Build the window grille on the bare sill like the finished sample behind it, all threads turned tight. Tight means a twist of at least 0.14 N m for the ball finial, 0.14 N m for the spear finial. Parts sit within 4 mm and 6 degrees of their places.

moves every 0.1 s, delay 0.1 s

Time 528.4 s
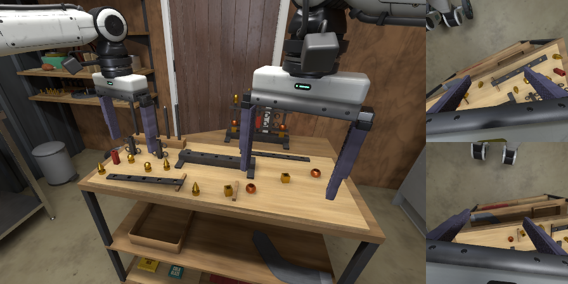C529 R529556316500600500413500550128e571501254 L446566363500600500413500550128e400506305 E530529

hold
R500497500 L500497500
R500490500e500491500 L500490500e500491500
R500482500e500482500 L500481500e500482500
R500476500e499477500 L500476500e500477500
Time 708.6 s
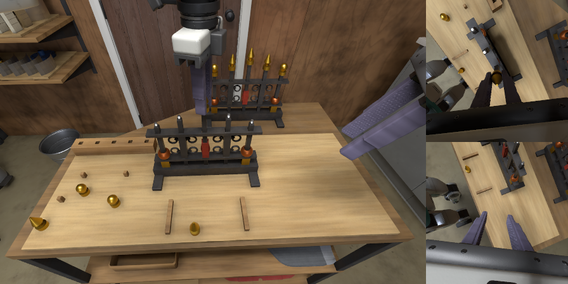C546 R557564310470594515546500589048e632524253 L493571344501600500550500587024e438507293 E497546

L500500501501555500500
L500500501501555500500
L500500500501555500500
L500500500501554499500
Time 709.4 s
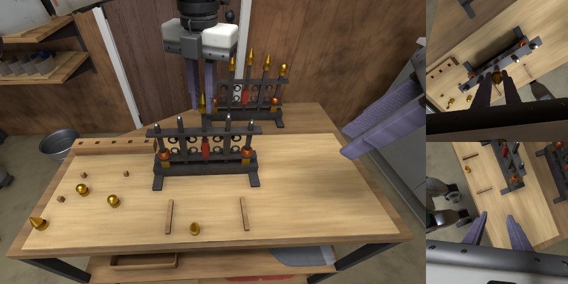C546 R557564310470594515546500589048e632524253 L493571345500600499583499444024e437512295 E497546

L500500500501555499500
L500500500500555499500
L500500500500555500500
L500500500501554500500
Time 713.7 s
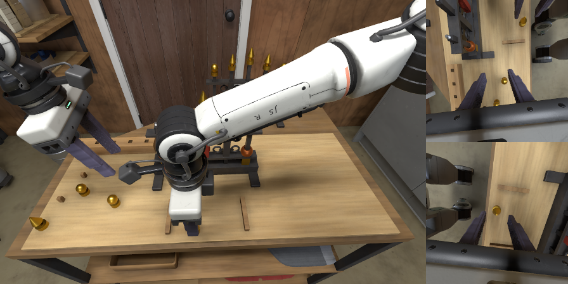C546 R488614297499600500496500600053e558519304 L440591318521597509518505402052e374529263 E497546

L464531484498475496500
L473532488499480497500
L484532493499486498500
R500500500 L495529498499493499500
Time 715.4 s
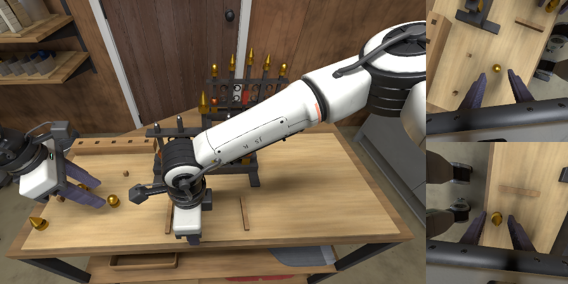C546 R487629297501600500495500600053e554529305 L427613313523596515553500415052e365538244 E497546

hold
R499500500500500500460
R499500500500500500460
R500500500500500500460
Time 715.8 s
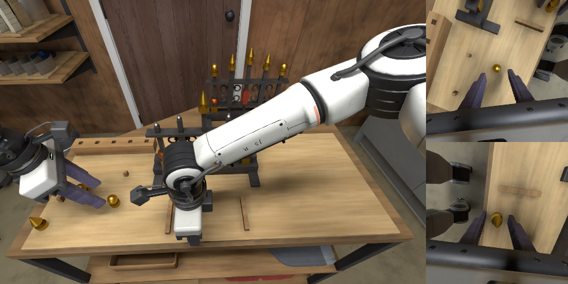C546 R487630297501600500495500600053e554529305 L427613313523596515553500415052e365538244 E497546

hold
R500499500500500500465
hold
hold
R500500500
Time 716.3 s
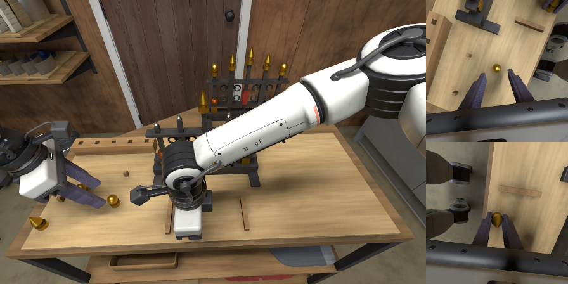C546 R487630297501600500495500600024e554529305 L427613313523596515553500415052e365538244 E497546

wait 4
R500484500
R500469501500499500500
R503460506500494500500
R506459511500487500500
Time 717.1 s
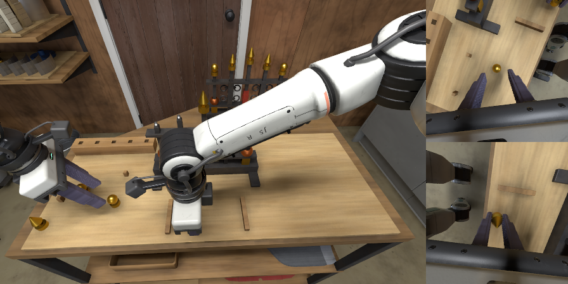C546 R488621297500600500493500600024e555525305 L427613313523596515553500415052e365538245 E497546

R509461519500479500500
R511464525500473500500
R512466528500470500500e517488496
R512466529500469499500
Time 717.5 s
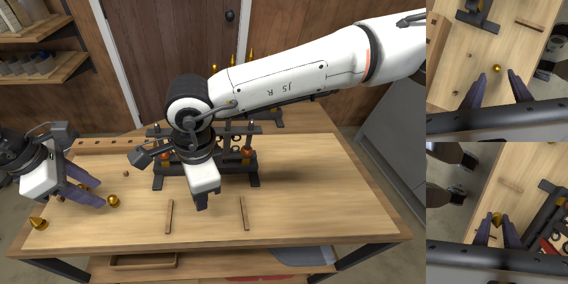C546 R492603308500600500456500590024e565517303 L427613313523596515553500415052e365538244 E497546

R512466528500469499500
R512466528500469500500
R512466528500469500500
R512467528500469500500
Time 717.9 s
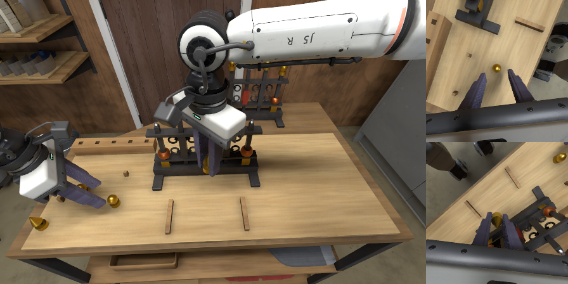C546 R497590319500600500424500565024e569515302 L427613313523596515553500415052e365538244 E497546

R512467528501468500500
R512466528501469500500
R513466528501469499500
R512467527500469499500
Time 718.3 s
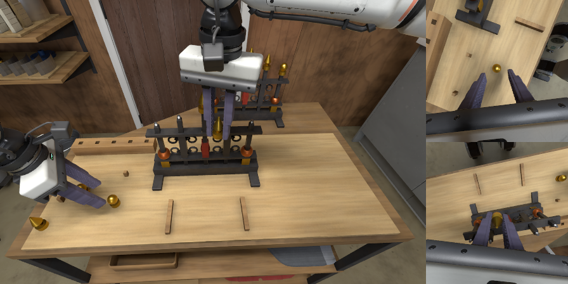C546 R502575331499600500403499524024e572513301 L427613313523596515553500415052e365538245 E497546

R512467527500469500500
R512469527501470500500
R509482521501476500500
R505495513501484500500
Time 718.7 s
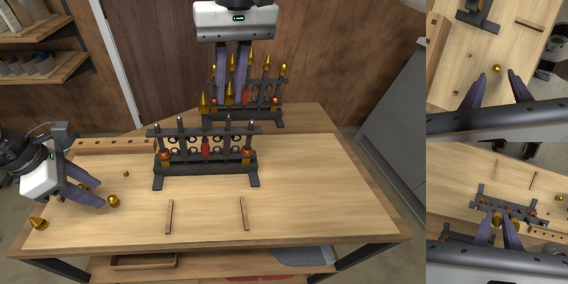C546 R508561343499600500403499476024e568510301 L427613313523596515553501415052e365538245 E497546

R502501507
R501501502500498499500
R500501500
R500500500500500500500
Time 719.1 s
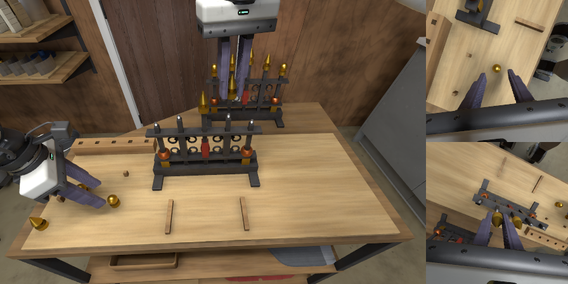C546 R508562345500600500405500469024e567511301 L427613313523596515553500415052e365538245 E497546

R500501500
R500508500e504500499
R499516501501500500500
R499520501
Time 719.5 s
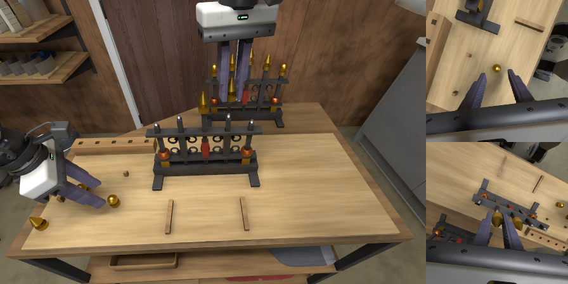C546 R508565345500600501405500469024e568511301 L427613313523596515553500415052e365538245 E497546

R500520500
R500516500
R500512500
R500508500
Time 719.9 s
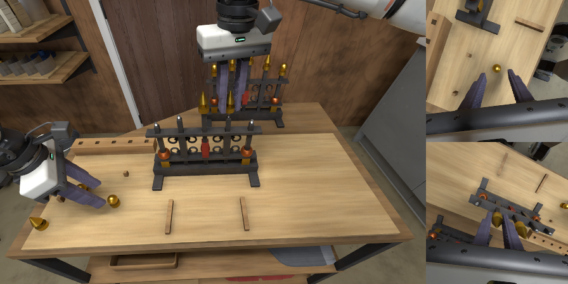C546 R508572345500600501405500469024e569514302 L427613313523596515553500415052e365538244 E497546

R500505500
R500504500
R500504500
R500503500
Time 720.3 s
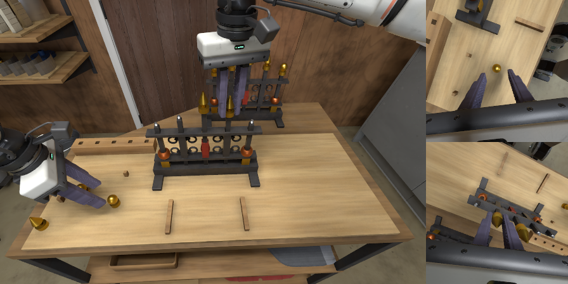C546 R508575345500600501405500470024e570516302 L427613313523596515553500415052e365538245 E497546

hold
hold
R500501500500524500500
R500501500500549501500
R500501500500558501500
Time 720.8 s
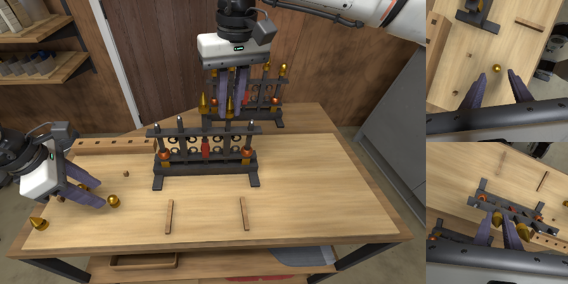C546 R508575345500600501401500483024e570516302 L427613313523596515553500415052e365538245 E497546

R500501500500558501500
R499501500500559501500e500492497
R499501500500559501500
R499501500500559501500
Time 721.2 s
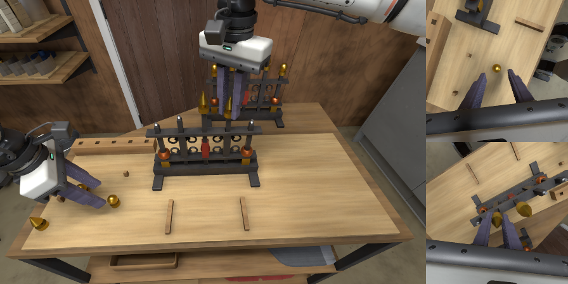C546 R508575345500600501424499565024e570513302 L427613313523596515553500415052e365538245 E497546

R500501500500558501500
R500501500500558501500
R500501501501559502500e501491497
R499501501501559501500
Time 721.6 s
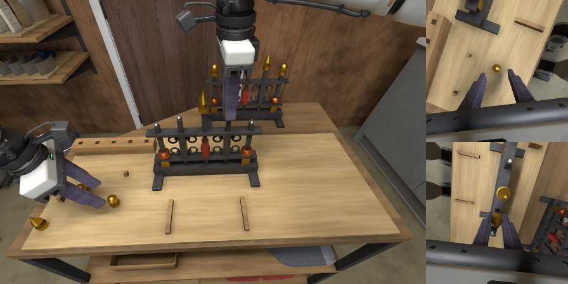C546 R508575345501600500512500599024e568509300 L427613313523596515553500415052e365538245 E497546

R499501501501559501500
R500501501501559501500
R500501501501559501500
R499501501501559501500e499489495
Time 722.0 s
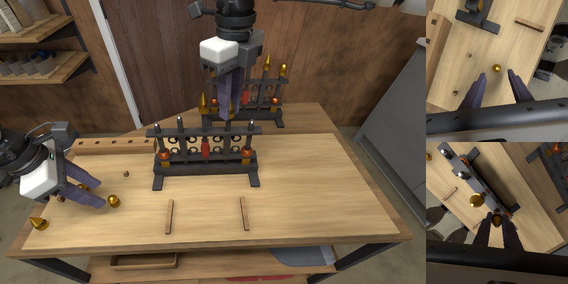C546 R508575345501600500584500554024e567507299 L427613313523596515553500415052e365538245 E497546

R499501501501558501500
R500501501501558501500
R500501501501559501500
R500501501501559500500
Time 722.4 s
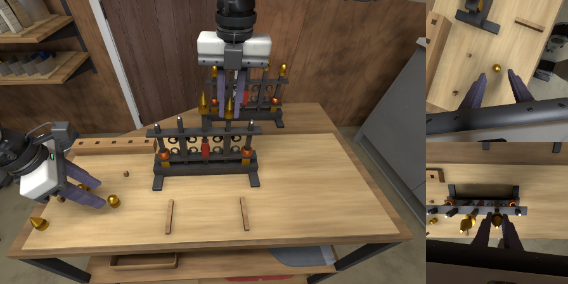C546 R508575345500600500595500470024e566503298 L427614313523596515553500415052e365538245 E497546

R499501501501559500500
R500501501501559500500e495488493
R500501501501558500500
R500501501501558500500
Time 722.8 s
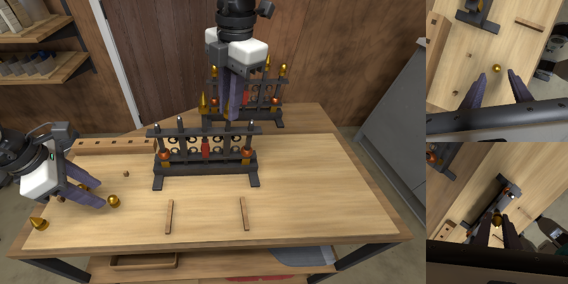C546 R508575345500600500547500412024e564499296 L427614313523596515553500415052e365538245 E497546

R500501501501555500511
R500501501501535500500
hold
hold
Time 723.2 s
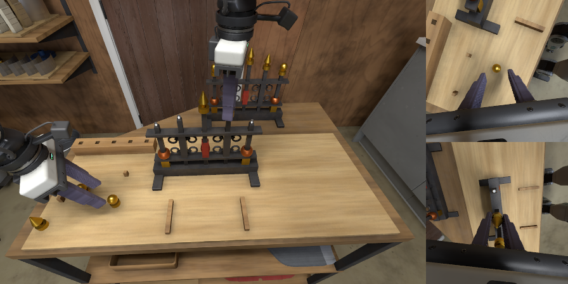C546 R508575345500600500476500403035e562496294 L427613313523596515553500415052e365538245 E497546

R500499500500496500500
R500499500500476500500
R500500500500454500500
R500501500500444500500
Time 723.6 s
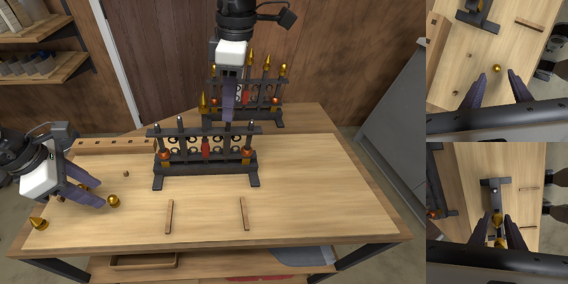C546 R508575345500600500489500401035e563496294 L427613313523596515553500415052e365538245 E497546

R500500500500443500500e505507504
R500500500501443499500
R500500500501443499500
R501501500500442500500
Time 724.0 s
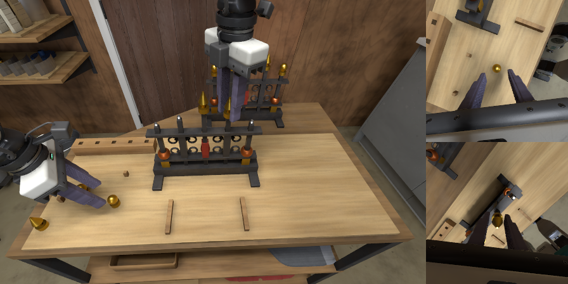C546 R508575345500600501567501426035e565500296 L427614313523596515553500415052e365538245 E497546

R501500500500442500500
R500500500500443499500
R500500500500443499500
R499500500500442500500
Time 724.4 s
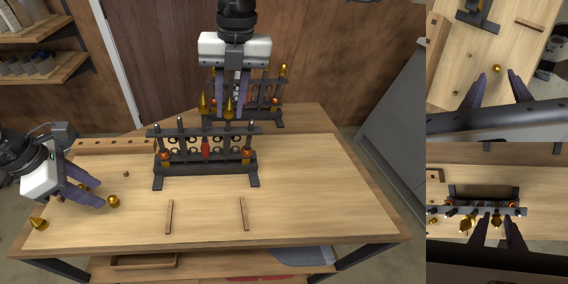C546 R508576345500600500599500514035e567506299 L427614313523596515553500415052e365538245 E497546

R500500500500442500500e503506502
R500501500500442500500
R500500500500443499500
R500500500500443499500
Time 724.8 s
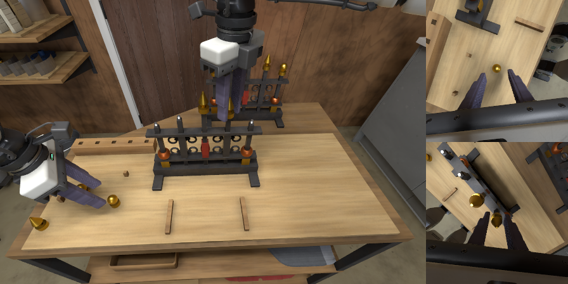C546 R508575345500600501562500578035e568508300 L427614313523596515553500415052e365538245 E497546

R500500500500442500500
R500500500500442500500
R500500500500443500500e502504501
R500500500500443499500
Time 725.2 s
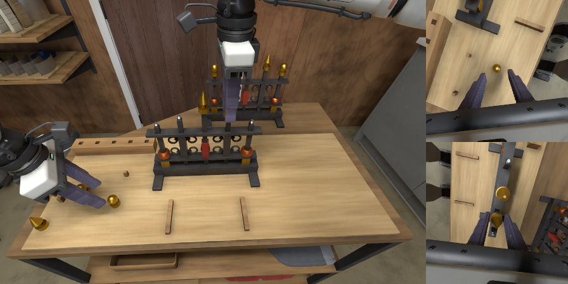C546 R508575345500600501481499598035e569512301 L427614313523596515553500415052e365538245 E497546

R500500500500442499500
R500501500500442500500
R500500500500443500500
R500500500500443499500
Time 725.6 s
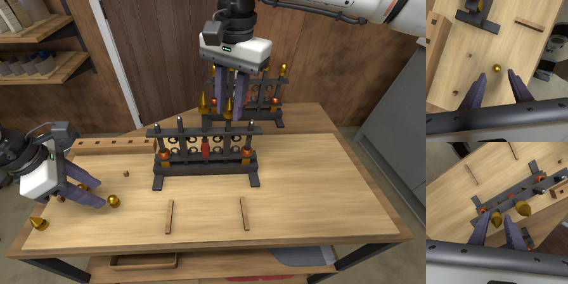C546 R508576345499600501408499540035e570515302 L427614313523596515553500415052e365538245 E497546

R500500500500442499500
R500500500500442500500e501501500
R500500500500446500484
R500500500501466500500
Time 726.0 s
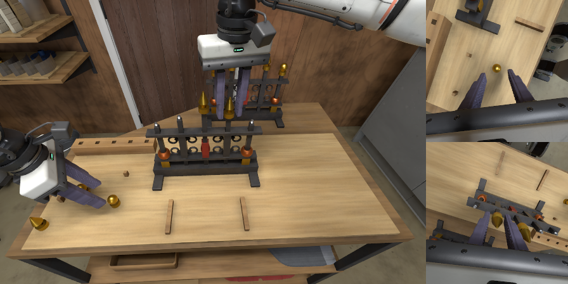C546 R508575345499600501410500456035e570516302 L427614313523596515553500415052e365538244 E497546

hold
R500500500
R500500500500500500500
hold
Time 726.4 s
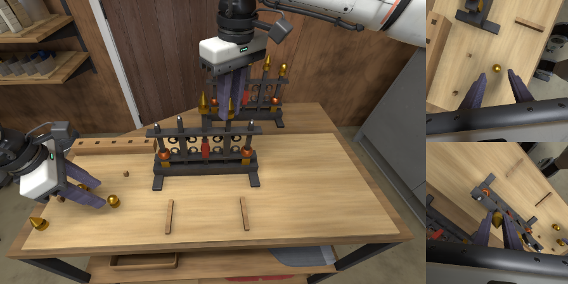C546 R508576345499600501420500439024e571517302 L427613313523596515553500415052e365538245 E497546

R500500500500500499493
hold
R500500500500500500504
hold
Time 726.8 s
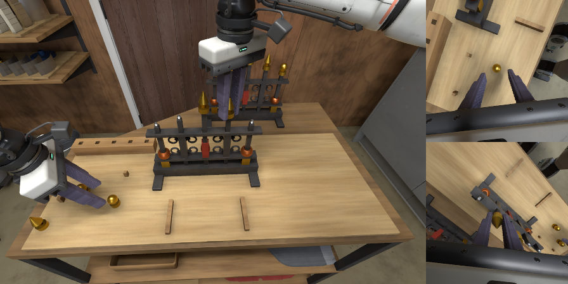C546 R508576345499600501421500439024e570517303 L427614313523596515553500415052e365538245 E497546

hold
hold
R500500500500524500500
R500500500499548500500
R500500500499557501500
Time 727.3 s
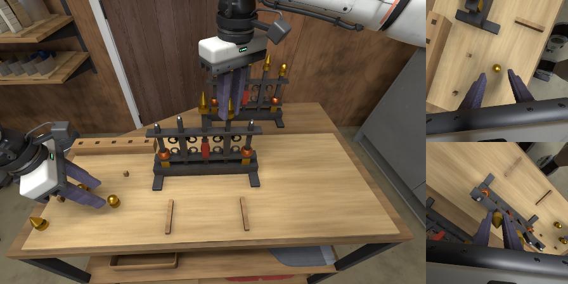C546 R508576345499600501413500451024e570517302 L427613313523596515553500415052e365538245 E497546

R500500500499557501500
R500500499499557501500
R499500499500558501500
R499500500500558501500e501492497
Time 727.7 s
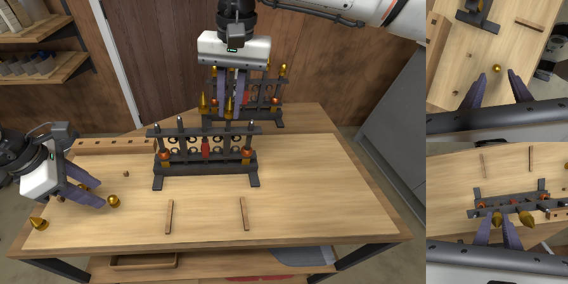C546 R508576345500600501410500543024e570514302 L427614313523596515553500415052e365538245 E497546

R499500500500558502500
R499500500500558502500
R499500501500557502500
R499500501500557502500
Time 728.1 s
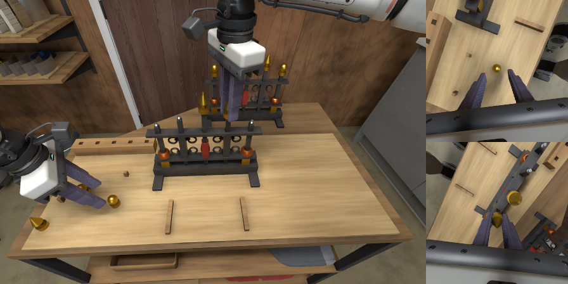C546 R508576345500600501465500594024e569512301 L427614313523596515553500415052e365538245 E497546

R499500501501558502500e501490496
R499500501501558501500
R500500501500557501500
R500500501500557501500
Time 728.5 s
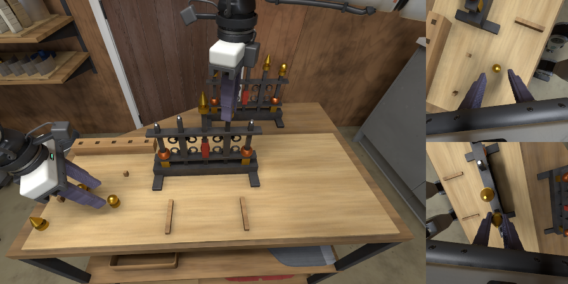C546 R508576345500600501557500582024e569508300 L427613313523596515553500415052e365538245 E497546

R500500500500558501500
R500500500500558501500
R499500500500558501500e497489495
R499500500500558501500
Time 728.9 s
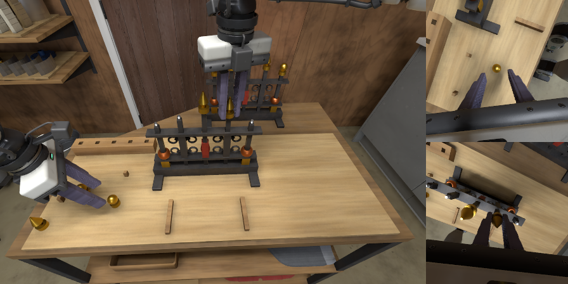C546 R508576345499600501600500510024e568504298 L427613313523596515553500415052e365538245 E497546

R499500500500557501500
R500500501500557501500
R500500501500558502500
R500500500500558502500e496488494
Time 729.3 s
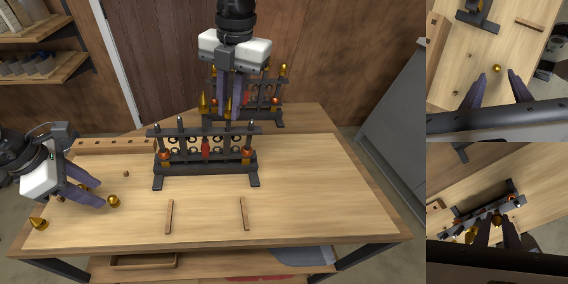C546 R508576345500600501579500439024e566501297 L427613313523596515553500415052e365538245 E497546

R499500500500557501500
R499500501500557501500
R500500501500554501511
R500500500501534501500
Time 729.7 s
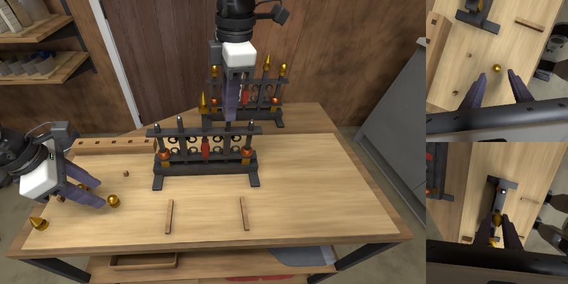C546 R508576345500600500495500400024e562496294 L427613313523596515553500415052e365538245 E497546

R500500500501512501500
hold
hold
hold
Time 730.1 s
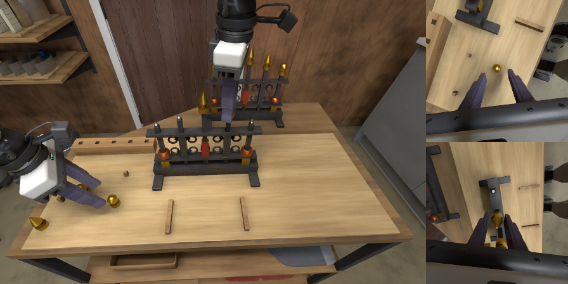C546 R508576345499600501475501403035e562495294 L427613313523596515553500415052e365538245 E497546

R500499500500496500500
R500499500500477500500
R500500500500456499500
R500501500501445499500
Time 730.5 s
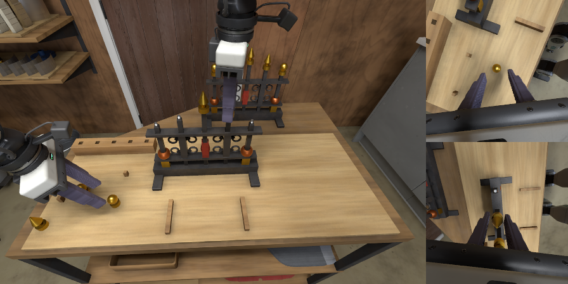C546 R508575345499600501489501401035e563496294 L427613313523596515553500415052e365538245 E497546

R500500500501443500500
R500500500500444500500
R500500501501444499500
R500501500501444499500e503507504
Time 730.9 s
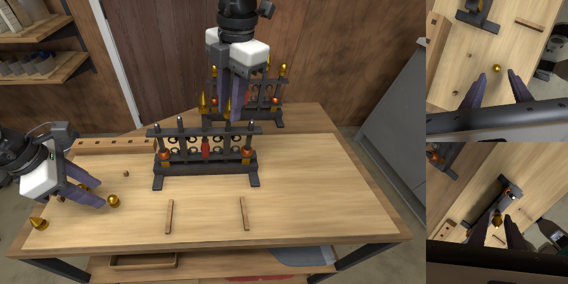C546 R508576345499600501566501425035e566501297 L427613313523596515553500415052e365538245 E497546

R500500500500444499500
R500500500500444500500
R500500500501444500500
R500500500501443499500
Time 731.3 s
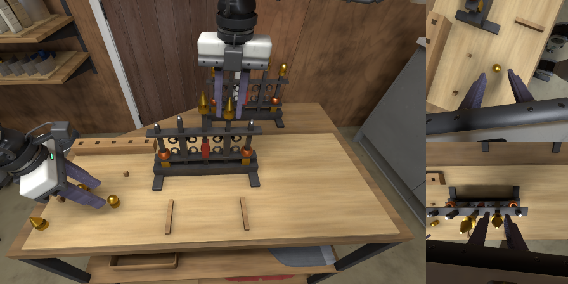C546 R508576345499600501600501500035e568505298 L427614313523596515553500415052e365538245 E497546

R500500500501443499500
R500500500500444499500e502506502
R500500500500444500500
R500500500500444500500
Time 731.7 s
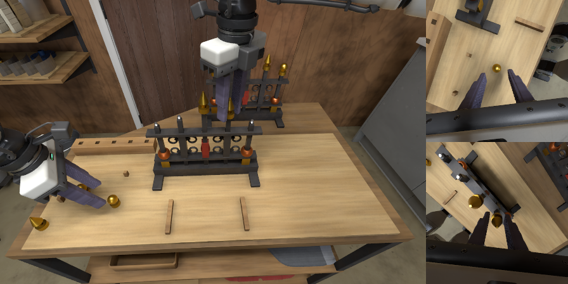C546 R508576345499600501558500581035e570509300 L427614313523596515553500415052e365538245 E497546

R500500500500444499500
R500500500501444499500
R500500499501443499500
R500500500500443500500e500504501
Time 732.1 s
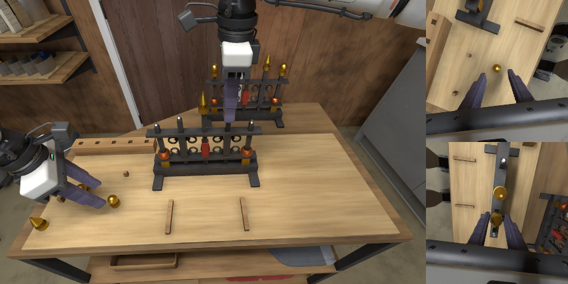C546 R508576345499600501488499599035e570512301 L427614313523596515553500415052e365538244 E497546

R500500500500444499500
R500500500501444499500
R500500500501444499500
R500500500500444499500
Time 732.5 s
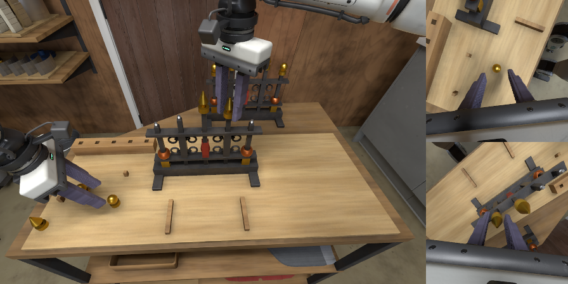C546 R508575345499600501418499557035e570514302 L427613313523596515553500415052e365538245 E497546

R500500500500444499500
R500500500500443500500
R500500500500447500484
R500500500500467499500
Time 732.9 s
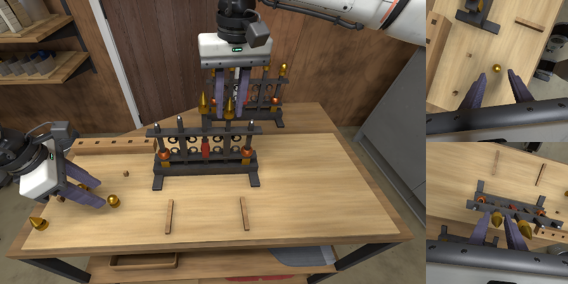C546 R508575345499600501403499476035e570517303 L427613313523596515553500415052e365538245 E497546

R500500500501488499500e499498500
hold
hold
hold
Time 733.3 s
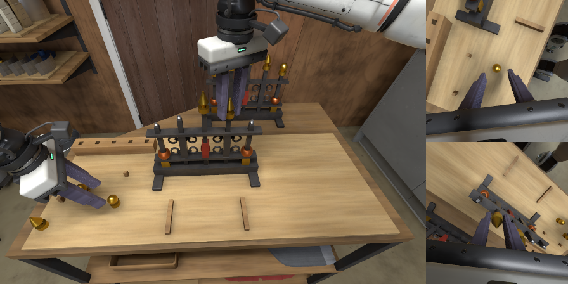C546 R508576345500600501414500449024e570517303 L427614313523596515553500415052e365538245 E497546

hold
R500500500500500500493
hold
R500500500500500500504
hold
R500500500500504500500
R500500501500524501500
R500500501500545501500
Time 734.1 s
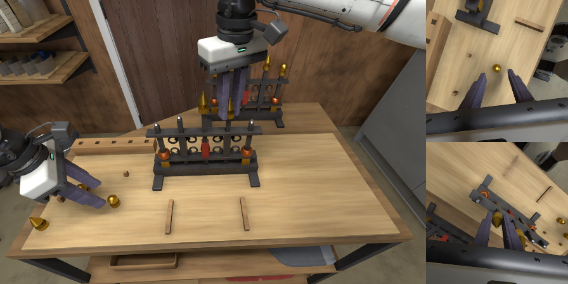C546 R508576345500600501411500455024e570517303 L427614313523596515553500415052e365538245 E497546

R500500500500554501500e500493498
R499500500500556501500
R499500500500556501500
R499500500500556501500
